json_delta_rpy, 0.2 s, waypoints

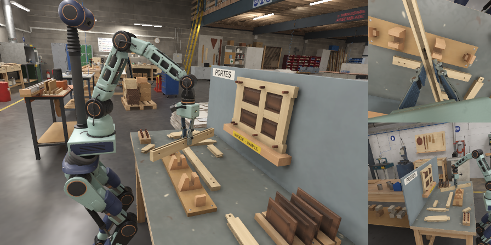R 432 -259 181, 1 -1 -100, -49 87 -2, 22. Base. Camera 109 -1151 564, 31 90 -30, 95 -31 4

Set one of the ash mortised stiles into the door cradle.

{"arm": {"position": {"x": -12.1, "y": -12.1, "z": -6.0}, "rotation": {"roll": 0.0, "pitch": 0.0, "yaw": 16.0}, "grip": 0.00}, "base": {"forward": 0.0, "left": 0.2, "turn_left": 0.0}}
